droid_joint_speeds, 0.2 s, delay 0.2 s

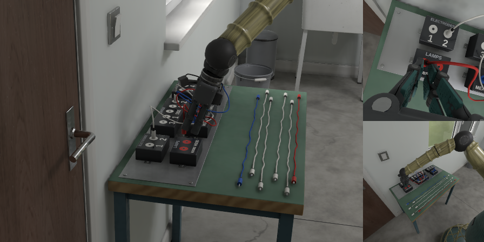R joints 129 -2 33 81 -49 -45 62, 891 61 123, 31 -5 -95, -15 -99 0, 12. Torso joints 512. Camera 845 1581 802, 5 -91 -40, -100 -6 2

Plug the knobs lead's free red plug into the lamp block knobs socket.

[-0.02, -0.01, -0.02, 0.00, 0.00, 0.02, 0.01, 1.00, 0.000]
